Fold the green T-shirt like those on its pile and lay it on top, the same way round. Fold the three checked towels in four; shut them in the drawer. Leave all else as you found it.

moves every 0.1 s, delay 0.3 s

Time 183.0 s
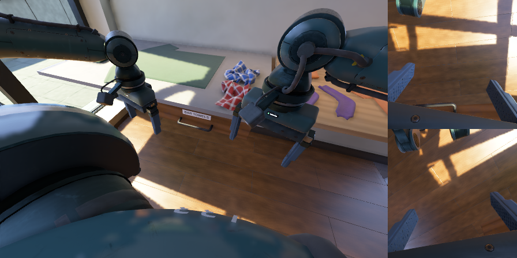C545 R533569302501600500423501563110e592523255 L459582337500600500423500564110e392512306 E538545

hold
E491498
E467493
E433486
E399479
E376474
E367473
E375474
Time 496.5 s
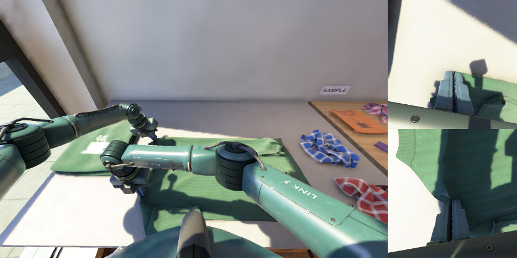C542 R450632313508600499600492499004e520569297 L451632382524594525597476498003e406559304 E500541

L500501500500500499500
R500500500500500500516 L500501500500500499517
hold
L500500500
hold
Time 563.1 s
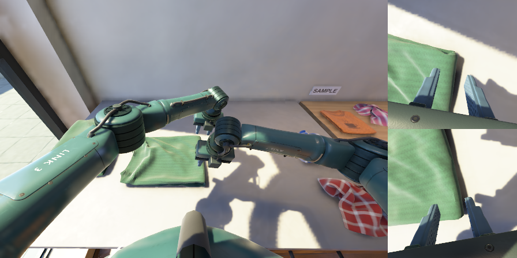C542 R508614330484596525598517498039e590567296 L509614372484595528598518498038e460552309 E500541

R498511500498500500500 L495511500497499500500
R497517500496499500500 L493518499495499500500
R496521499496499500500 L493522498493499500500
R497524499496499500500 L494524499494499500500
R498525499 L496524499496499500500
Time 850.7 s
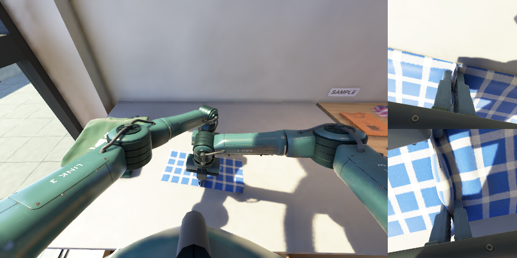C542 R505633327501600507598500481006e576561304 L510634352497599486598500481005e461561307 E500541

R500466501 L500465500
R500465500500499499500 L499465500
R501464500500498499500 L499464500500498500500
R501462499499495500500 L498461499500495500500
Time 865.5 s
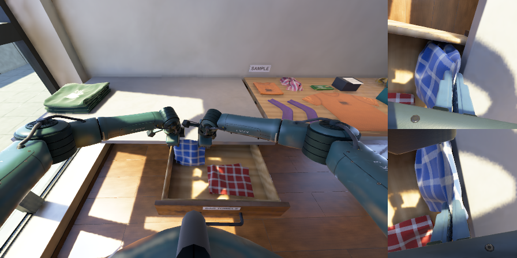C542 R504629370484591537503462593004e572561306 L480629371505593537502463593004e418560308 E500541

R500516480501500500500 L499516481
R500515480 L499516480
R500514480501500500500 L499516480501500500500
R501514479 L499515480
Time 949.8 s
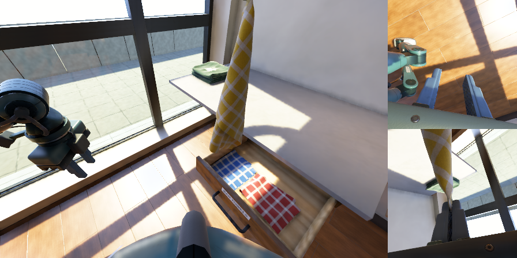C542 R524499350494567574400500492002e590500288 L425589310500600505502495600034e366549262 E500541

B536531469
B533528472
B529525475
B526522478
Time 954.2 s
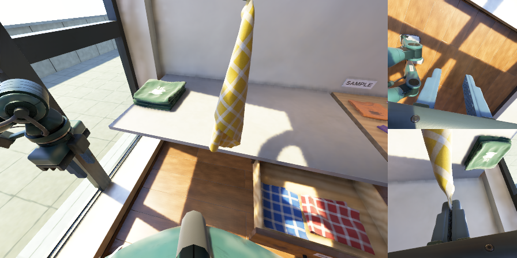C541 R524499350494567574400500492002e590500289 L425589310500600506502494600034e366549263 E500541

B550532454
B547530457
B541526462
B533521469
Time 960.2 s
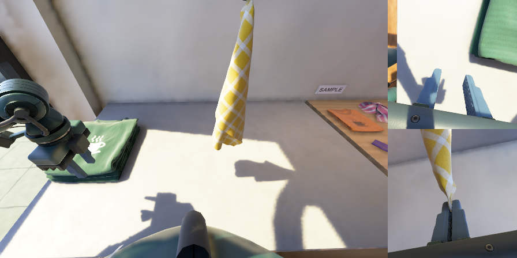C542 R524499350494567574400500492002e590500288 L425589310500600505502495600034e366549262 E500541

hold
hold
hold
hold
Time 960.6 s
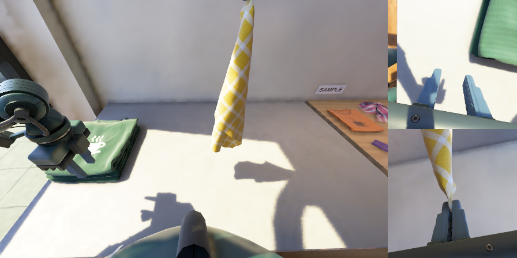C542 R524499350494567574400500492002e590500288 L425589310500600505502495600034e366549262 E500541

hold
hold
hold
hold
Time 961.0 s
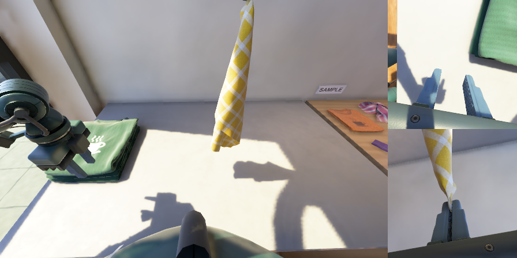C542 R524499350494567574400500492002e590500288 L425589310500600505502495600034e366549262 E500541

hold
hold
hold
hold
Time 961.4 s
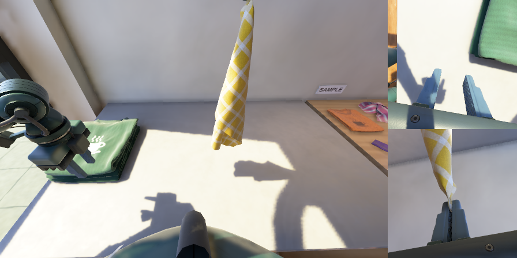C542 R524499350494567574400500492002e590500288 L425589310500600505502495600034e366549262 E500541

hold
hold
hold
hold
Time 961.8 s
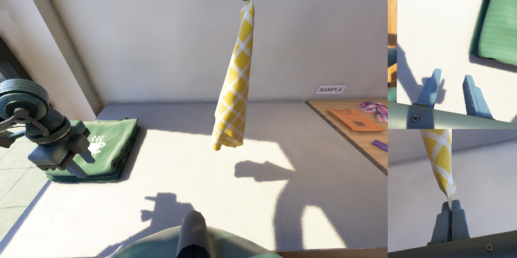C542 R524499350494567574400500492002e590500288 L425589310500600505502495600034e366549262 E500541

hold
hold
hold
hold
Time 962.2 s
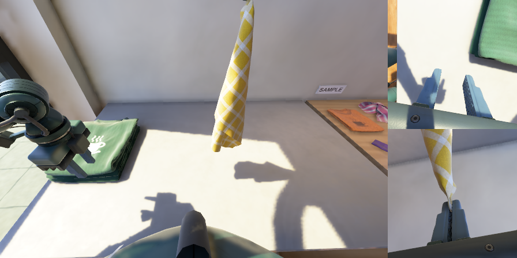C542 R524499350494567574400500492002e590500288 L425589310500600505502495600034e366549262 E500541

hold
hold
hold
hold
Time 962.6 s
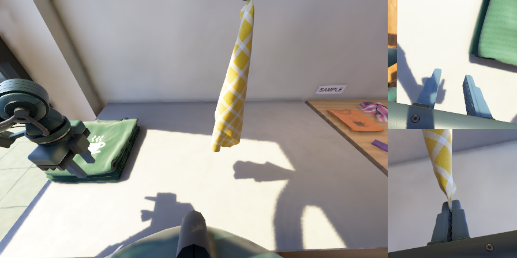C542 R524499350494567574400500492002e590500288 L425589310500600505502495600034e366549262 E500541

hold
hold
hold
hold
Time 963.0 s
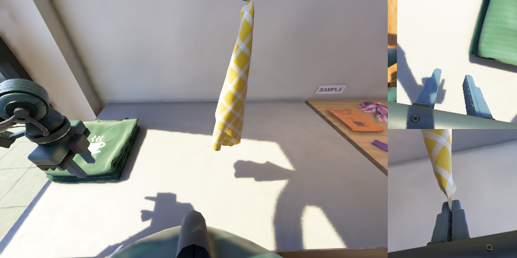C542 R524499350494567574400500492002e590500288 L425589310500600505502495600034e366549262 E500541

hold
hold
hold
hold
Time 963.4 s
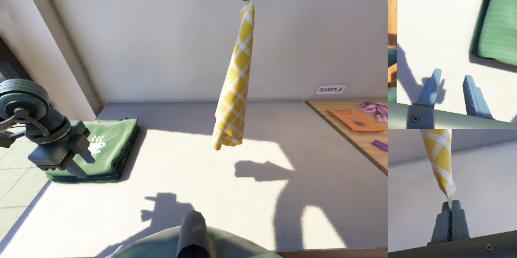C542 R524499350494567574400500492002e590500288 L425589310500600505502495600034e366549262 E500541

hold
hold
hold
hold
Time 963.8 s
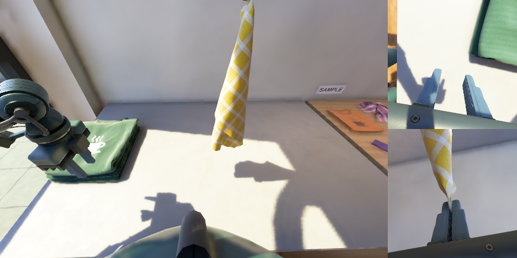C542 R524499350494567574400500492002e590500288 L425589310500600505502495600034e366549262 E500541

hold
hold
hold
hold
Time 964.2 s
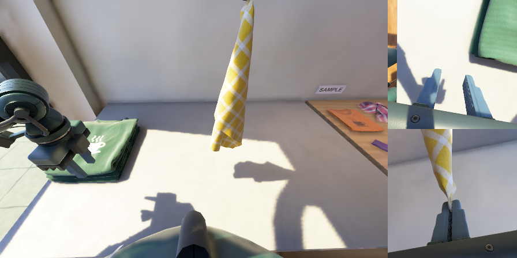C542 R524499350494567574400500492002e590500288 L425589310500600505502495600034e366549262 E500541

hold
hold
hold
hold
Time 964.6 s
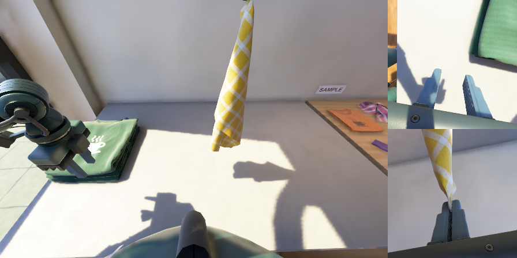C542 R524499350494567574400500492002e590500288 L425589310500600505502495600034e366549262 E500541

hold
hold
hold
hold
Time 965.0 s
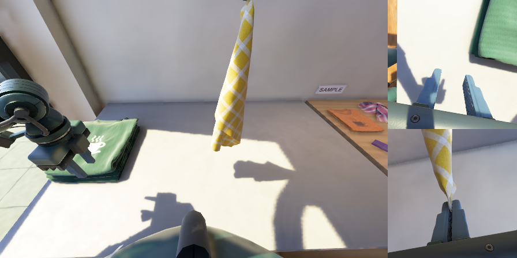C542 R524499350494567574400500492002e590500288 L425589310500600505502495600034e366549262 E500541

hold
hold
hold
hold
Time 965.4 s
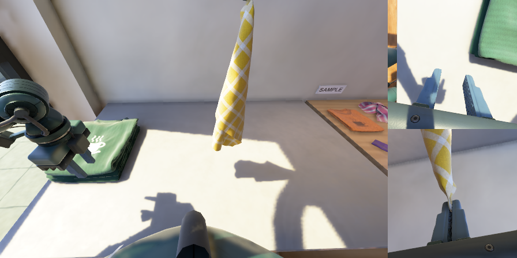C542 R524499350494567574400500492002e590500288 L425589310500600505502495600034e366549262 E500541

hold
R501500500503500500500 L501499502500500498500
R503500499506499501500 L503497503500500496500
R505500499509498502500 L505496505500499494500
R507500499511498502500 L506495506500499492500
R507500499512498502500 L506495507500499491500
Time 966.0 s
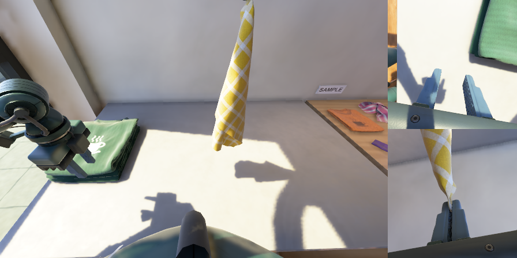C542 R524499350494565576400501492002e592501287 L425589310502600505502495600034e366549262 E500541

R506499499513497502500 L506495507501499491503
R505499499513497502500 L506495507501499491500
R504499498513498502500 L506494507500499490500
R503499498513498502500 L505495507500499490500
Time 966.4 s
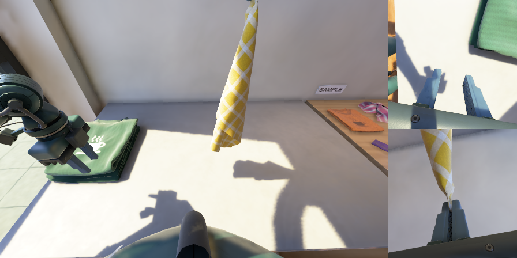C542 R527499350490553584401500489002e597504285 L427587312511599505501495600034e366549261 E500541

R503499499513498502500 L505495507500499491500
R502499499513497502500 L506495507501499491500
R501498499513497502500 L506495507501499491500
R499498499511495503500 L505496507500500492503
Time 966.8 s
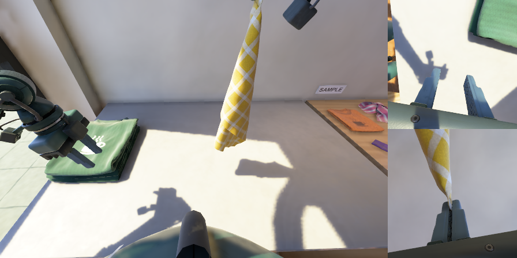C542 R529499349485534593401500485002e606511282 L430585315526596505498495600037e365548259 E500541

R497499498508492503500 L504496506500500493500
R497499498506489503500 L505496506500500493500
R496499497505488503500 L504496506499501493500
R495499498504488503500 L504496506499501493500
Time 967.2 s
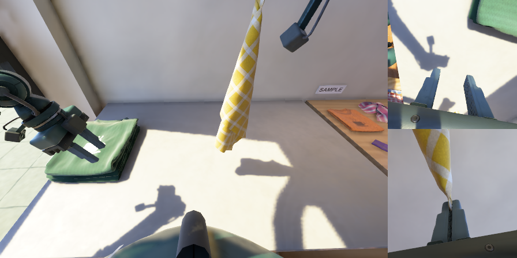C542 R529498349480518596402500480002e609515280 L432583318537593506497495600037e365548258 E500541

R493500498504488503500 L504496506499501493500
R493500498505487503500 L504496506499500494500
R493499497505487503500 L504496506499500494500
R493499497505487503500 L504496505500501494500
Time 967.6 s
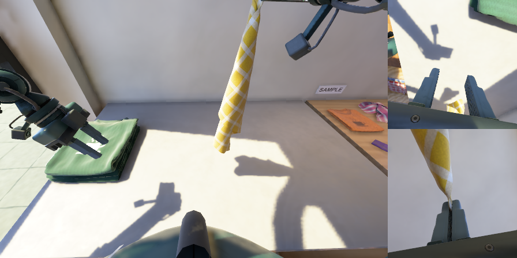C542 R527498348462509592407497462002e615522276 L434581321547588504497497600040e365549259 E500541

R492499497504488503500 L504497505500501494503
R492500497504488503500 L504497506499501493500
R492499497504487503500 L503497506499501493500
R492500497505487503500 L503497506499500494500
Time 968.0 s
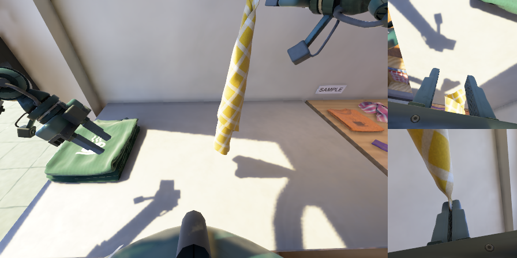C542 R524497347446501584416497446002e618527273 L436579323555584502498498600041e366550260 E500541

R492499497505488503500 L504497505500500494500
R492500496504488503500 L504497505500501494500
R493499496504488503500e502495495 L503497505499501494500
R496499497503492502500e502489493 L502498504499500496500
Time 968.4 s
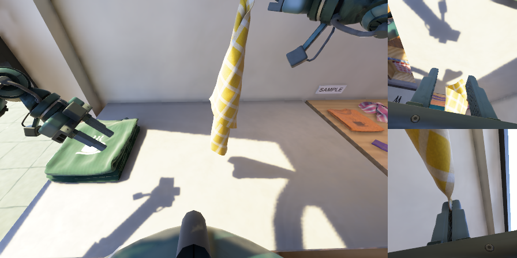C542 R520497346432493573427498431002e620530272 L437578325562578501499500600043e366552262 E500541

Re501486493 L501499501
Re501484492
Re500485493
Re500488494
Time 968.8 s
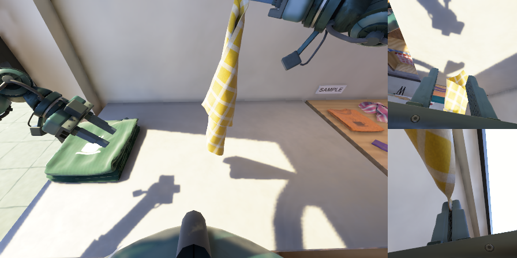C542 R518497345423487562437499422002e620527269 L439577327568574499500501600043e367553262 E500541

Re499490496
R499500500e499489496
R497500498501496501500 L501499502500500498500
R495500496502491502500 L503499504500501495500
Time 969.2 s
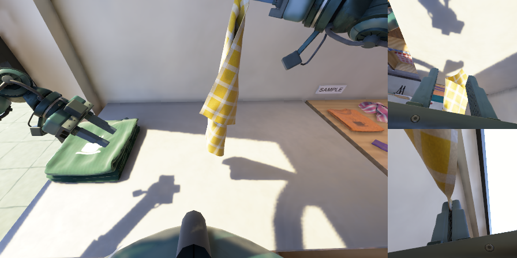C542 R518497345423488563437499422002e620521267 L439577327568574499500501600043e367552262 E500541

R494500496502488502500 L504498506500502493500
R493500495501486501500 L505497506500503493500
R493500493500486500500 L505497505499503492500
R494501493500487500500 L505498505499504492500
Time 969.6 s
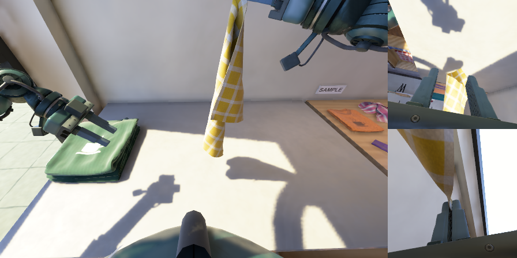C542 R517497344418485556444500417002e619517266 L440577328571571499501501600043e367554263 E500541

R494501493500487500500 L504498505500504492500
R494501493500486500500 L505497505500503492500
R493501491500486500500 L504497505500503492500
R494501491500486500500 L505498505500504493503
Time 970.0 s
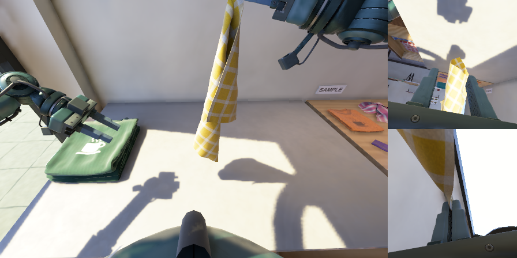C542 R514497341409484539460500408002e616510266 L442576330578562494506502600043e369556266 E500541

R494501491500486500500 L505498506500504493500
R495500491500487500500 L505498506500503492500
R495500490500487500500 L505497505500503492500
R495500490500487500500 L505497505500504492500
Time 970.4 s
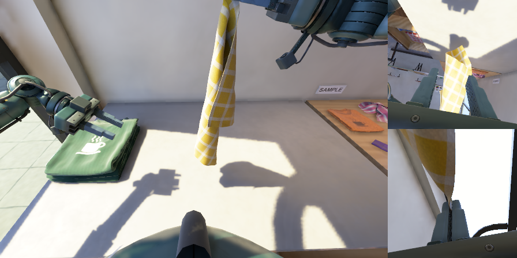C542 R512497338403485520480500402002e613507269 L444575332584553489512502599046e371559269 E500541

R496501490500486501500 L505498505500504492500
R496501490500486501500 L505498505499503492500
R497500490501487499500 L505498504499504493500
R497500490501487497500e487492509 L505498503499505494500
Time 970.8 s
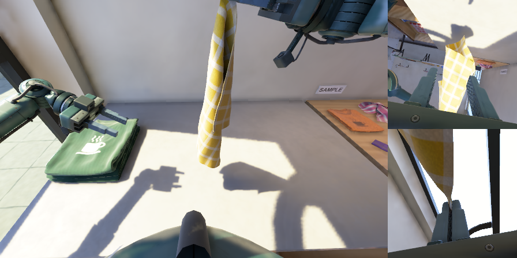C542 R509498334401485501499500400002e610507274 L446573335589543485517500599046e374562273 E500541

R497501490501487497500 L506498503498506494500
R497501490501487497500 L506498503498506494500
R498502489502487497500 L506498504498506494500
R498501488502487497500 L506498503498506494500
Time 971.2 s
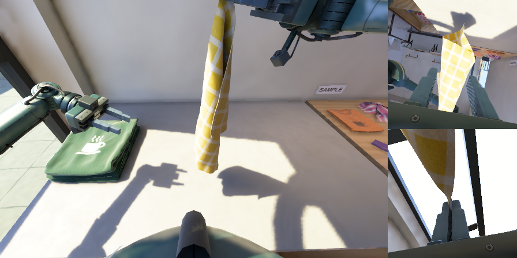C542 R508498330402486484516501401002e606506277 L448573336591535479522500597046e377565276 E500541

R498501488501487497500 L506498503498507494500
R499501488501487497500 L505499503498507494500
R499502488501487497500 L506499503498506494500
R499502488501487497500 L506498503498506494500
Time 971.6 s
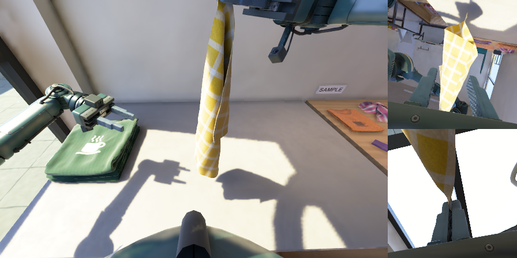C542 R507498325406491466534502406003e601504282 L450572337592526470531501595046e382567281 E500541

R499501489502488497500 L506498503499505495500
R500500490502489497500 L505498502499505495500
R500500492501491498500 L504499501499504496500
R500501494500494499500 L503499501499503497500
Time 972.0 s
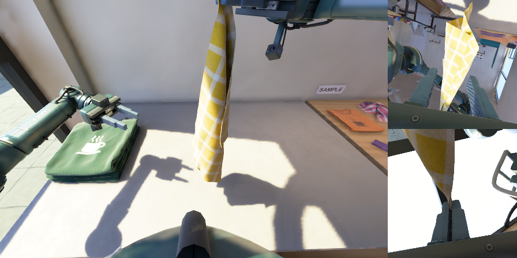C542 R506499320414496449551501414002e596503286 L452571339590517460540501592046e388569287 E500541

R500501497500497499500
hold
L500500500
hold
